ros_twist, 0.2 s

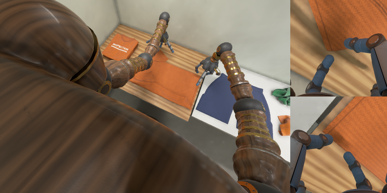R 808 -70 870, 0 0 -100, -18 98 0, 39, tips 0 -29 179, 145 0 158, 0 29 178, -144 0 159. L 821 415 869, 0 0 -100, -98 -18 0, 37, tips 0 29 179, 146 0 157, 0 -28 179, -144 0 160. Base. Head 38 70. Camera 82 34 1657, 26 20 -94, 61 -79 0

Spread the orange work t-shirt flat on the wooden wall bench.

right_twist: {linear: {x: 0.013, y: 0.001, z: -0.059}, angular: {x: 0.00, y: 0.00, z: 0.00}}
right_gripper: {position: 0.040}
right_thumb: {thumb_x: 0.000, thumb_y: 0.000, thumb_z: 0.000}
right_index: {index_x: 0.000, index_y: 0.000, index_z: 0.000}
right_middle: {middle_x: 0.000, middle_y: 0.000, middle_z: 0.000}
right_ring: {ring_x: -0.008, ring_y: 0.000, ring_z: -0.007}
left_twist: {linear: {x: 0.015, y: 0.006, z: -0.057}, angular: {x: 0.00, y: 0.00, z: 0.00}}
left_gripper: {position: 0.039}
left_thumb: {thumb_x: 0.000, thumb_y: 0.000, thumb_z: 0.000}
left_index: {index_x: 0.000, index_y: 0.000, index_z: 0.000}
left_middle: {middle_x: 0.000, middle_y: 0.000, middle_z: 0.000}
left_ring: {ring_x: -0.002, ring_y: 0.000, ring_z: -0.005}
cmd_vel: {linear: {x: 0.000, y: 0.000}, angular: {z: 0.00}}
head: {pan: 0.00, tilt: 0.00}
